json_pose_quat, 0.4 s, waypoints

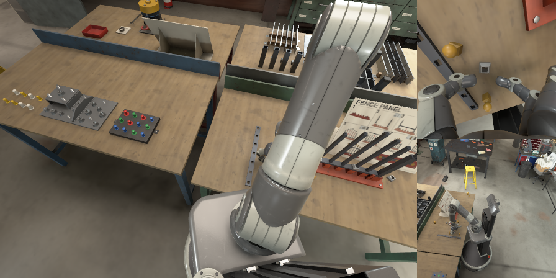R 323 -219 39, -5 -3 -100, -78 -62 6, 37, tips 0 -31 158, 30 125 157, 0 29 160, -30 125 157. Base. Head -10 58. Camera 8 145 891, 52 -9 -85, -17 -98 0
{"arm": {"position": [0.323, -0.219, 0.039], "rotation": [0.026, 0.899, -0.437, -0.014], "gripper": 0.037, "thumb": [0.000, -0.031, 0.158], "index": [0.030, 0.125, 0.157], "middle": [0.000, 0.029, 0.160], "ring": [-0.030, 0.125, 0.157]}, "base": [0.000, 0.000, 0.000], "head": [-0.176, 1.014]}

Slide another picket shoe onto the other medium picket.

{"arm": {"position": [0.324, -0.220, 0.002], "rotation": [0.024, 0.898, -0.440, -0.011], "index": [0.030, 0.125, 0.156]}}
